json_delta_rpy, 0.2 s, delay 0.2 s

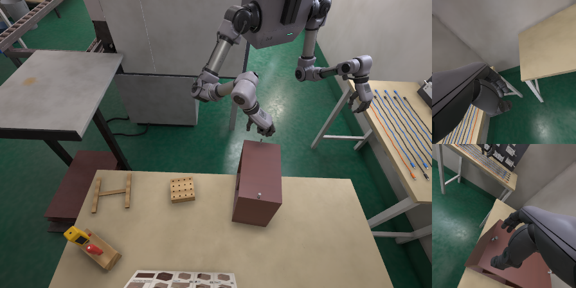R 435 -297 1143, -5 -5 -100, 58 81 -7, 68, tips 15 5 125, 24 89 126, 5 89 126, -11 40 66, -27 38 59. L 462 278 1089, -1 -1 -100, -100 0 1, 16, tips 15 -31 124, 22 -62 125, 5 -62 125, -12 -63 122, -32 -64 110. Base. Camera 918 -745 1855, -54 28 -79, 42 91 3

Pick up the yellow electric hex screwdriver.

{"left": {"grip": 0.18}, "base": {"forward": -4.1, "left": -23.2, "turn_left": 0.2}}
